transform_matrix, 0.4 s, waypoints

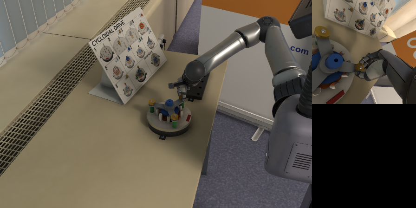R 447 -313 93, 0 0 -100, 46 -89 0, 20, tips 13 22 105, 20 55 106, 5 55 105, -8 34 55. Base. Camera 233 772 903, 23 -76 -61, -96 -28 0
matrix: 0.888 0.459 -0.005 0.447 0.459 -0.888 0.000 -0.313 -0.004 -0.002 -1.000 0.093; gripper: 0.020; thumb: 0.013 0.022 0.105; index: 0.020 0.055 0.106; middle: 0.005 0.055 0.105; ring: -0.008 0.034 0.055
base: 0.000 0.000 0.000

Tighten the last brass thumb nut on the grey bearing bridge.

matrix: 0.917 -0.400 -0.004 0.448 -0.400 -0.917 0.006 -0.312 -0.006 -0.004 -1.000 0.093; gripper: 0.003; thumb: 0.016 0.054 0.091; index: 0.018 0.042 0.101; middle: 0.004 0.040 0.099; ring: -0.008 0.034 0.051
